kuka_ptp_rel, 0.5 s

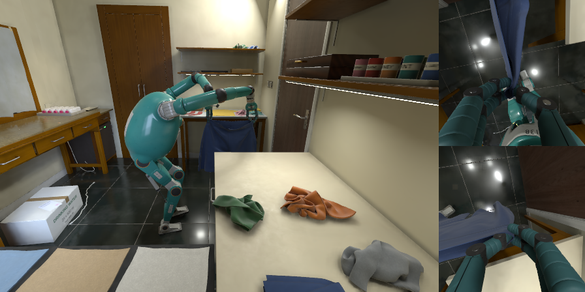R joints 126 48 -94 51 -76 82 -124, 698 -204 980, 19 -3 -98, 87 -45 18, 0, tips 0 -7 147, 12 1 146, -12 4 146. L joints 147 30 -94 99 122 -74 149, 371 -91 981, 2 1 -100, -53 -85 -2, 0, tips 0 5 146, 12 -9 146, -12 -7 148. Torso joints 397. Base. Camera -73 -1552 1347, 32 88 -36, 94 -34 1

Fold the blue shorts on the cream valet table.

R: PTP_REL {A1 0.64, A2 1.49, A3 -0.18, A4 3.50, A5 -0.48, A6 -0.48, A7 2.00}
R: GRIP(0.5)
L: PTP_REL {A1 0.54, A2 0.44, A3 0.18, A4 1.31, A5 -0.01, A6 0.33, A7 0.95}
SET_base({forward 112.4, left -38.7, turn_left -0.13})
